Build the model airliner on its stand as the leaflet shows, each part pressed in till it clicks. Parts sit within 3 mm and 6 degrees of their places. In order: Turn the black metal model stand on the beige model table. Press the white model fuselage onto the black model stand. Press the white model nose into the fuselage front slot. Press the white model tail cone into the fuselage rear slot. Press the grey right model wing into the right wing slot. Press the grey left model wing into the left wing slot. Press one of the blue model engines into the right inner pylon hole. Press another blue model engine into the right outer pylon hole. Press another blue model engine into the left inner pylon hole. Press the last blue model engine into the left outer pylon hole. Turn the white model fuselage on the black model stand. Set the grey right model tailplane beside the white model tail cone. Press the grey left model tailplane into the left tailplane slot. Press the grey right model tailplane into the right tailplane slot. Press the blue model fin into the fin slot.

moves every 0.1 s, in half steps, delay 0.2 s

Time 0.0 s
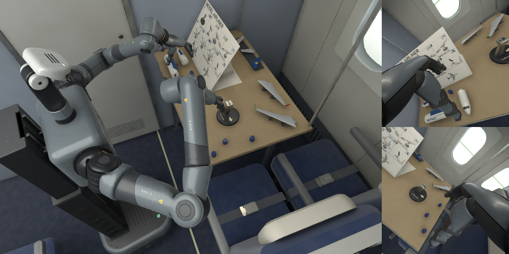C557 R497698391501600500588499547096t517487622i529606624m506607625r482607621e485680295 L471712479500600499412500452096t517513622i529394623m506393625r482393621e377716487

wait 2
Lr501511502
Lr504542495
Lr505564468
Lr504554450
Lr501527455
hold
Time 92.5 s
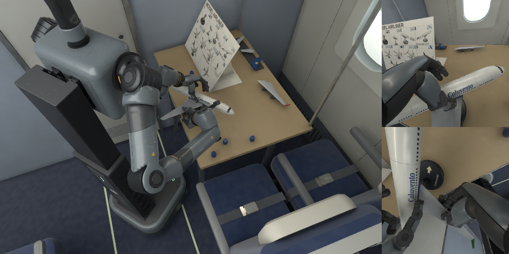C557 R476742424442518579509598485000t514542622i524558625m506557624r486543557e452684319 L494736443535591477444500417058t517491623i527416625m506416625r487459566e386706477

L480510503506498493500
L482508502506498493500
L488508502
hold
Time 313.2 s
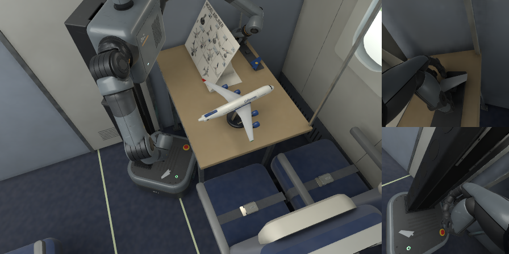C557 R431826425499600501449499586000t517539607i524550608m506544569r487541561e437706359 L553770573506599514585502448019t517479608i526429609m506456575r487460567e505667553

Lt500497500i500505500
Rt500501500 Lt500497500i500505500
Lt500500499i500501499r500500499
Lt500498499i500503498m500500497r500500497
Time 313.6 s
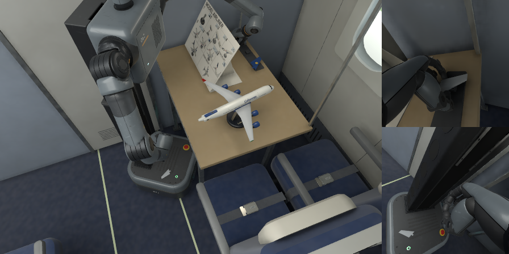C557 R431826425499600501449499586000t517539607i524550608m506544569r487541561e437706359 L553770573506599514585502448015t517477608i526434609m506456575r487460567e505667553

hold
L500498500t501496499i500504498m500500497r500500497
L500492500m500500497r500500497
L500482500t500497499m500500497r500500497
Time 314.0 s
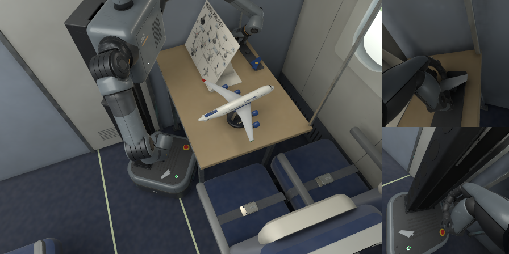C557 R431826425499600501449499586000t517539607i524550608m506544569r487541561e437706359 L553770573506599514585502448014t517476608i526434609m506456572r487460564e505667553

L500470500i500504499m500500497r500500497
L500462500i500504499m500500497r500500497
L500460500m500500497
L500466500m500500497r500499498
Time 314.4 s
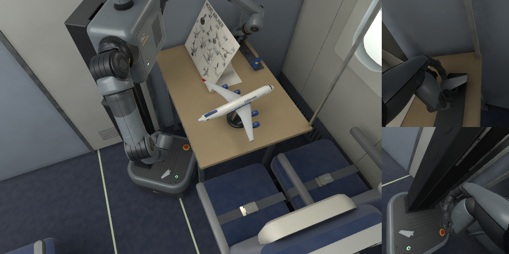C557 R431826425499600501449499586000t517539607i524550608m506544569r487541561e437706359 L553765573506599514585502447012t517474607i526436608m506456569r487460561e504663555

Rt501502499 L500480500t501498499m500499498
hold
hold
L500500500
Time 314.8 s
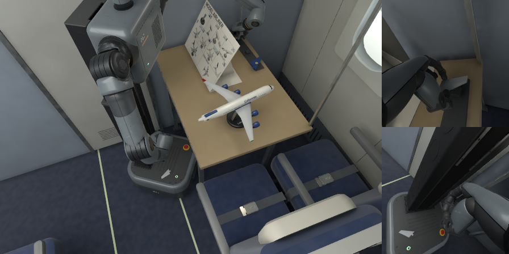C557 R431826425499600501449499586000t517539607i524550608m506544569r487541561e437706359 L553759573506599514585502447012t517474608i526436609m506456565r487459558e504660557

Ri500498500
Rt501499503i500502503m500499504
Rt500487512i502522516m500502523r500500501
Rt498467517i503539518m500522546r500499503
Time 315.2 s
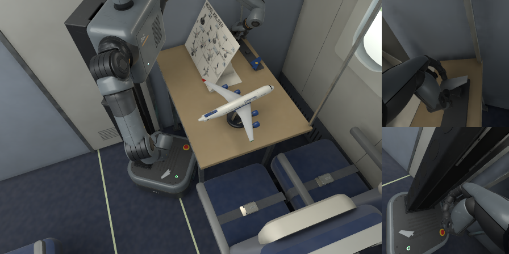C557 R431826425499600501449499586000t517538608i524550609m506544569r487541561e437706359 L553759573506599514585502448012t517474608i526436609m506455565r487459558e504660557

Rt500455512i504548511m500556550r500499505
Rt501463504m500555533r500499505
Rt501477498i502516497m500539511
Ri501508498m500518500
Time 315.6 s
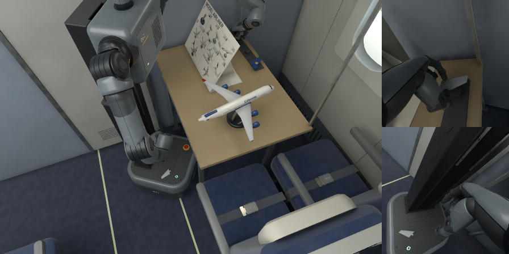C557 R431826425499600501449499586086t517494624i528600625m506593625r487540566e437706359 L553759573506599514585502448012t517474608i526436609m506455565r487459558e504660557

Rt500495499m500510500
hold
R499494498504498499500t500509502i499495501m500494500 L502496493500498500500t501500499i500502499m500501501
R497474491513494495500t500512502i499488501m500489500 L509488473497490497500m500501502r500500501
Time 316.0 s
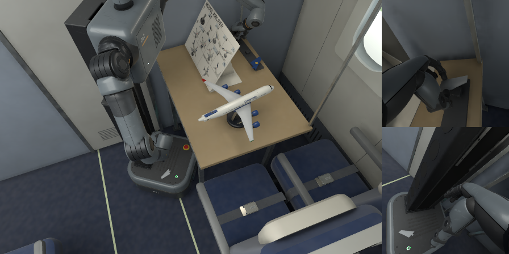C557 R431826425499600501449499586096t517487622i529605624m506606625r487540567e437706359 L553759573506599514585502448012t517474608i526436609m506455565r487459558e504660557

R494452483524490491500t500511501i499485501m500489500 L519476448496482495500r500500502
R493428475537488491500t500511500i499488500m500489500 L527468428495476493500m500500502
R496410472545486490500t500510500i499489500m500489500 L534464413492474490500
R505400473545486490500t500512500i499488500m500488500 L538466405491472488500
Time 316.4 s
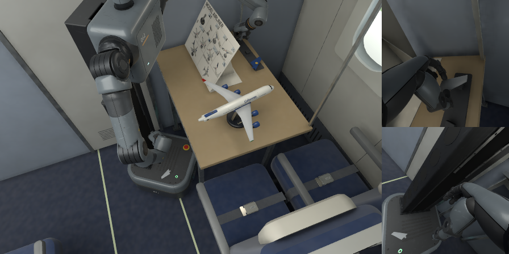C557 R430816423503598518443487581075t517500624i528590625m506594625r487540567e429701350 L557755563508599512591498458012t518474607i526436609m506456567r487459560e505659555

R515396482539484490500t500512500i499489500m500488500 L539468403491470488500
R530396493527482486500t500511500i499489500m500488500 L537474403494468489500
R543398501517482483500t500510500i499488500m500488500 L534476400495466491500
R550404507510480481500t500509500i499488500m500487500 L529478398495464493500
